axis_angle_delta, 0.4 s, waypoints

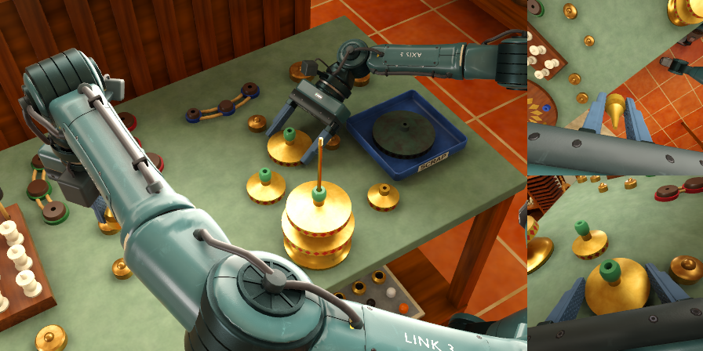R 584 -199 16, 27 82 -50, 95 -31 -1, 87. L 592 224 295, -1 0 -100, -99 -11 1, 27. Base. Camera 195 504 891, 35 -54 -77, -87 -49 -5

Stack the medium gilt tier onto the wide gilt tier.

right position: -0.3 0.4 5.5; rotation: -0.12 0.04 0.99 0.5; gripper: 7.7
left position: 0.0 0.0 0.0; gripper: 0.0
base: 0.0 0.0 0.0
